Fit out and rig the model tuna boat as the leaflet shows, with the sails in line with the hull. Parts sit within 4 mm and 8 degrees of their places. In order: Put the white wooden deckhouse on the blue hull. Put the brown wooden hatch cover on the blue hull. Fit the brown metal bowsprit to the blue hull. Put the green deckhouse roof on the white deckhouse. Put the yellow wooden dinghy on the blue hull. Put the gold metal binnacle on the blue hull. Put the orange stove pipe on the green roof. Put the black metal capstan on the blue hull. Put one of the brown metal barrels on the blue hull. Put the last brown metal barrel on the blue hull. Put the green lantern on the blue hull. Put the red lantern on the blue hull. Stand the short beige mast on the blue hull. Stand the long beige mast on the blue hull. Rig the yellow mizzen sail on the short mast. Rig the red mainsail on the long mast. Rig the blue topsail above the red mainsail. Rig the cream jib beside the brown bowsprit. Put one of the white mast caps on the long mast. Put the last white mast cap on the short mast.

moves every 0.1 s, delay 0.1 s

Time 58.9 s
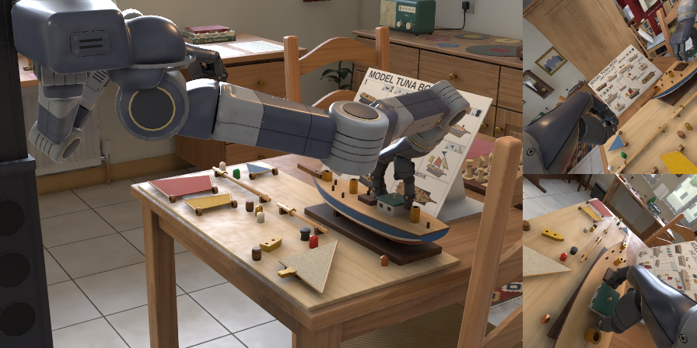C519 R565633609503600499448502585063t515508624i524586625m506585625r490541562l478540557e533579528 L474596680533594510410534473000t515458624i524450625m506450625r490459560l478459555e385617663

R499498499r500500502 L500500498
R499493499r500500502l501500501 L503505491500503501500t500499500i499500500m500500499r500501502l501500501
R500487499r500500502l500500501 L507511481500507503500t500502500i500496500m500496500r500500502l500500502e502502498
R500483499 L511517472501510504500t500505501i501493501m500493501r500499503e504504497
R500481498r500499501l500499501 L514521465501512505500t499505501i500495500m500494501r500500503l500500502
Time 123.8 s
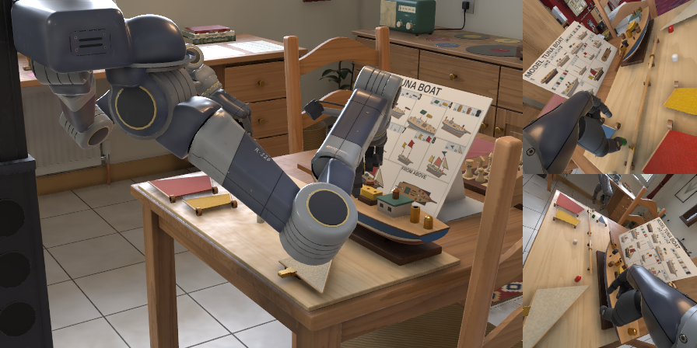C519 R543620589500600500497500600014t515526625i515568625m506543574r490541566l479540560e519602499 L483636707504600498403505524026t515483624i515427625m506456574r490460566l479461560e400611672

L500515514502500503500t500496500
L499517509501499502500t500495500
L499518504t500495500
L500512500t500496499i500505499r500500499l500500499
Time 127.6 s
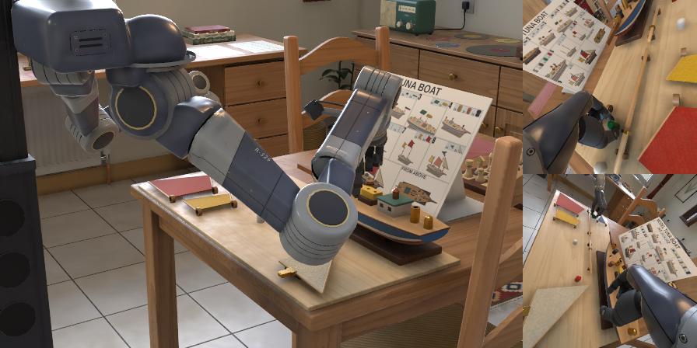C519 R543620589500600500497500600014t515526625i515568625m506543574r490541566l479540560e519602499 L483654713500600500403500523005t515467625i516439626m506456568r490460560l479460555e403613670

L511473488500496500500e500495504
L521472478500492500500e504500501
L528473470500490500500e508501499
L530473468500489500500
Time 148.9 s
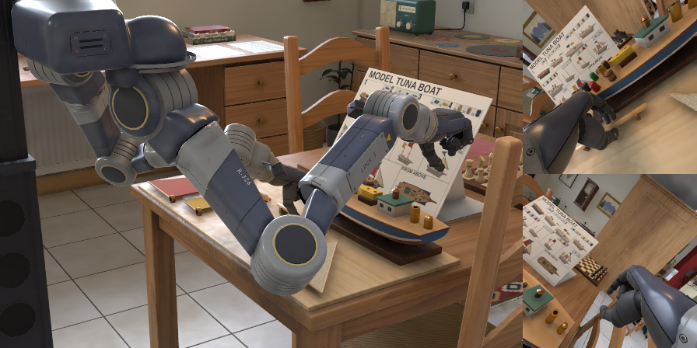C519 R582604581534587537560450563013t515527624i515567625m506543574r490541566l478539560e508610491 L522654634518598511417521449012t515465623i523438625m506438625r490460565l479461558e422626651

Lt501494498i499503499m500503499r500499498l500499498
Lt501495498i499503499r500500497l500500497
Lt501493498i500503499m500503499r500500497l500500497
Lr500500497l501499498
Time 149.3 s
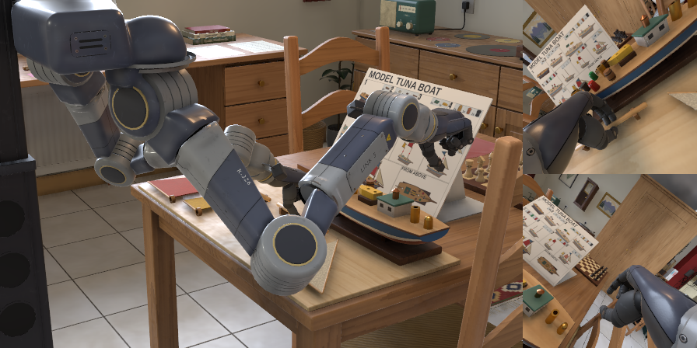C519 R582604581534587537560450563013t515527624i515567625m506543574r490541566l478539560e508610491 L522654634518598511417521449008t516463623i523440624m506441624r490460563l479460556e422627651

Li500501500r500500497l501499498
Lt500493498i500501500r500500497l500499498
Lm500502499r500500497l500500498
Li500502500l500500498
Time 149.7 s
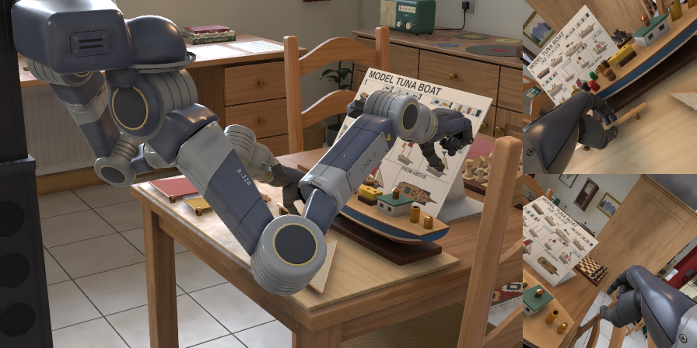C519 R582604581534587537560450563013t515527624i515567625m506543574r490541566l478539560e508610491 L522654634518598511417521449007t515463623i523441624m506441624r490460560l479459554e422627651

Lt501493498m500503500r500499498l500499498
hold
Lt501492498r499499498l500499499
Lt501491498r499499499
Li499502499
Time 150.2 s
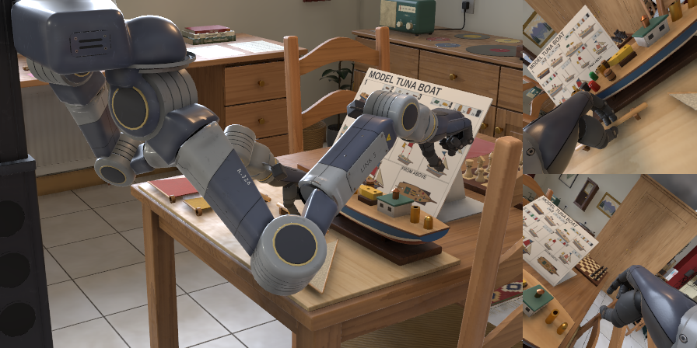C519 R582604581534587537560450563013t515527624i515567625m506543574r490541566l478539560e508610491 L522654634518598511417521449006t516463623i523442624m506442624r490459557l478458551e422627651

L499499501i499503499m500504498r500498499
Lt501490497
hold
hold
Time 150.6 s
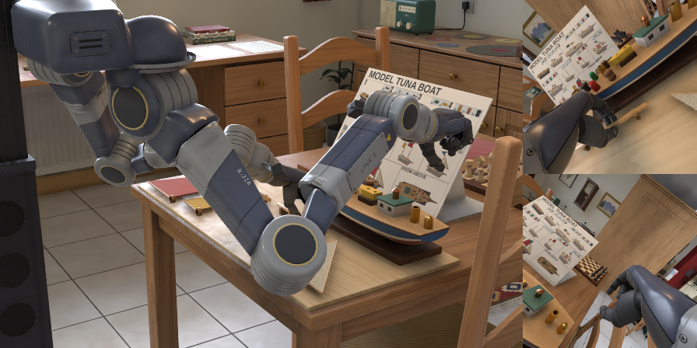C519 R582604581534587537560450563013t515527624i515567625m506543574r490541566l478539560e508610491 L522654634518598511417521449006t516463624i523442624m507442624r490457556l478458551e422627651

L499497500m499503499
L500493500e504495505
L500486500m499504499
L501480500499501500500t501491497i500501500m500502499
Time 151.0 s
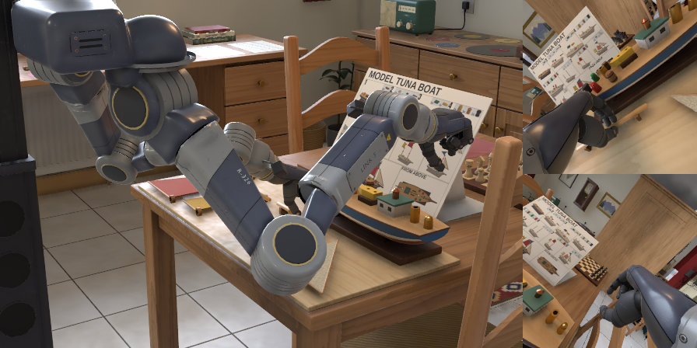C519 R582604581534587537560450563013t515527624i515567625m506543574r490541566l478539560e508610491 L522652634518598511417521449003t516461623i523444624m506444624r490457556l478458551e422626652

L504476497494502498500t500499500m500500501r500501501l500501501
L508472494490503496500t500501500m500500501r500501502
R498499500 L510470493486503495500t499505503i501499502m500500502r500503510l501503508
L512470492484504495500t499502502i501501501m501503501l501502508
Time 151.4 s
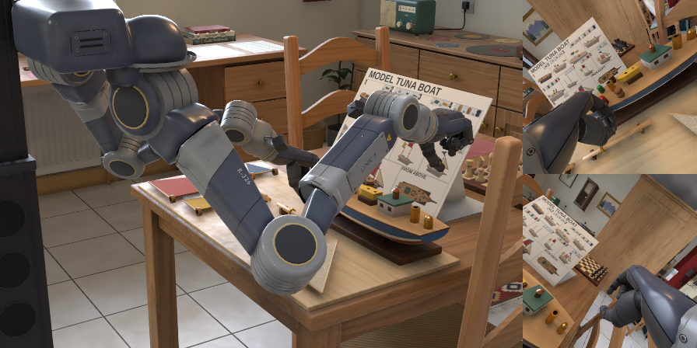C519 R582604581534587537560450563013t515527624i515567625m506543574r490541566l478539560e508610491 L525641632522598500416519449000t516457622i523444624m506445624r490458558l478459552e425623654

L513470491483505495500t499501502i501503501m501504501e509491508
L514470491483504494500t500497501i500505500m500504500e509491508
L512474493485503495500t500498500i500505500
L506486496491502497500t500495499i499502499m499503499
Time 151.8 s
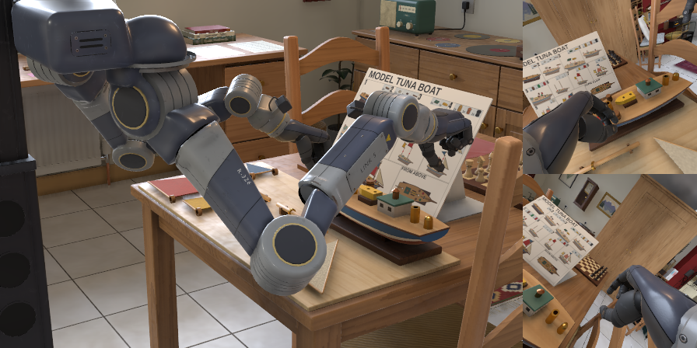C519 R582604581534587536560450563013t515527624i515567625m506543574r490541566l478539560e508610491 L532628627528592474414513450000t515459625i524446626m506448626r490460566l479461560e429620657

L500496499t501491497i499504499m500505498r500499498l500500498
Lt501492497i499503499r500500497l501500497
L498501501501500500500t500496498i500502499m500503498r500500498l501500498
L494506503504499503500t500499499i500500499m499501499
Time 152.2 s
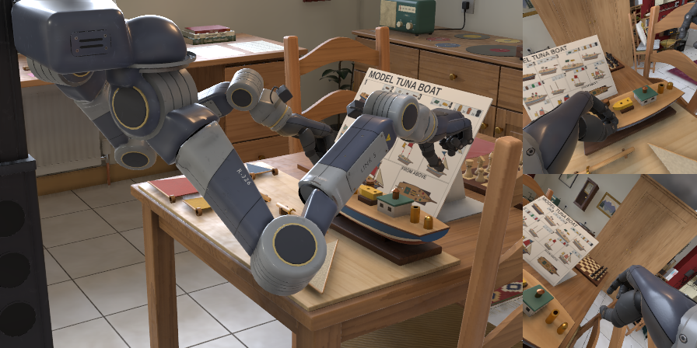C519 R582604581534587537560450563013t515527624i515567625m506543574r490541566l478539560e508610491 L533626627529591470414512451000t515457624i524448626m507449626r490460564l479461557e430619657

L489513506508498506500t500502500i500498500m500498500r500500501l500500501
L486516508511498507500t500508500i500493500m500492500r500500502l500500502
L485517509512498508500t500505500i500496500m500495500r500500502
L485517508512497508500t500509500i500493500m500492500
